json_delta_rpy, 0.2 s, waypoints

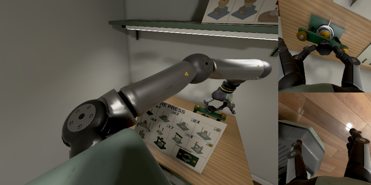R 67 -351 375, 9 -12 -99, -43 -90 7, 126, tips 0 -75 145, 23 74 147, 0 74 147, -23 74 147. L 706 146 1031, 1 -1 -100, -69 72 -1, 45, tips 0 32 145, 23 -103 129, 0 -30 147, -23 -102 130. Base. Head 58 41. Camera 99 70 1497, 41 64 -65, 84 -54 0

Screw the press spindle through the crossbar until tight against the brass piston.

{"right": {"position": {"x": 0.1, "y": 0.1, "z": 0.0}, "rotation": {"roll": -0.1, "pitch": -0.1, "yaw": 0.0}, "thumb": {"thumb_x": 0.0, "thumb_y": 0.1, "thumb_z": 0.0}, "index": {"index_x": 0.0, "index_y": -0.1, "index_z": 0.0}, "middle": {"middle_x": 0.0, "middle_y": -0.1, "middle_z": 0.0}, "ring": {"ring_x": 0.0, "ring_y": -0.1, "ring_z": 0.0}}, "left": {"position": {"x": -0.2, "y": 0.0, "z": 0.9}, "rotation": {"roll": 0.1, "pitch": 0.1, "yaw": -0.4}, "grip": 0.22, "thumb": {"thumb_x": 0.0, "thumb_y": -3.3, "thumb_z": -0.1}, "index": {"index_x": 0.0, "index_y": -0.1, "index_z": 0.3}, "middle": {"middle_x": 0.0, "middle_y": 2.5, "middle_z": -0.1}, "ring": {"ring_x": 0.0, "ring_y": 0.1, "ring_z": 0.3}}, "head": {"pan": -0.1, "tilt": 0.0}}
